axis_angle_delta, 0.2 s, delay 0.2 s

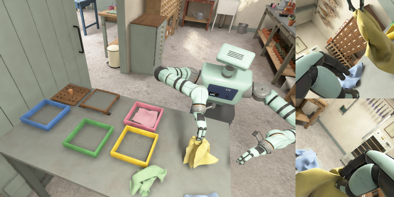R 675 -114 232, 27 6 -96, 94 21 28, 0, tips 13 33 103, 17 46 104, 3 47 104. L 637 110 113, 30 -46 -84, -70 49 -52, 31, tips 13 -18 105, 18 -61 106, 3 -61 105. Base. Camera 1230 -201 858, -74 -22 -63, -32 94 4

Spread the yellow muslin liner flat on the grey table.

right position: -2.3 -0.3 6.7; rotation: 0.26 -0.88 0.40 7.0; gripper: 0.0; thumb: 0.1 0.8 -0.3; index: 0.0 -0.5 -0.3; middle: 0.0 -0.2 -0.1
left position: -1.2 -0.1 1.5; rotation: -0.84 0.53 0.05 10.5; gripper: 3.1; thumb: 0.0 0.0 0.0; middle: 0.0 -0.1 0.0
base: 0.0 0.0 0.0
